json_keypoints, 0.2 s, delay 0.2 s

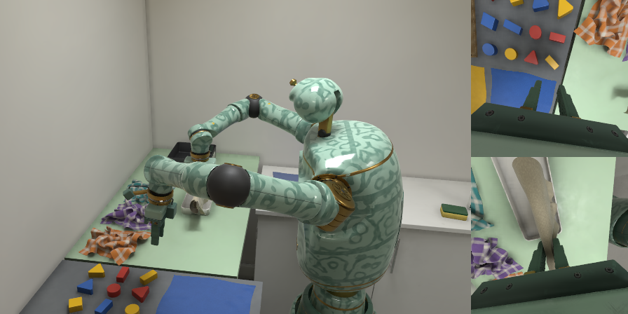R 528 -168 111, 0 0 -100, -100 -5 0, 16. L 558 232 165, 10 0 -99, 0 -100 0, 32. Base. Camera 208 1188 857, 13 -91 -40, -99 -15 3
{"right": {"points": [528.3, -167.7, 230.7, 545.9, -167.4, 110.7, 510.2, -169.2, 110.8]}, "left": {"points": [545.6, 232.7, 284.0, 558.2, 206.4, 164.8, 558.1, 258.5, 164.6]}, "base": [0.0, 0.0, 0.000]}

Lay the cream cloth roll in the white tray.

{"right": {"points": [549.7, -224.7, 230.3, 565.2, -224.3, 110.3, 534.5, -226.1, 110.3]}, "left": {"points": [545.5, 232.8, 284.0, 558.2, 206.6, 164.7, 558.0, 258.6, 164.6]}, "base": [-0.1, 0.0, 0.000]}
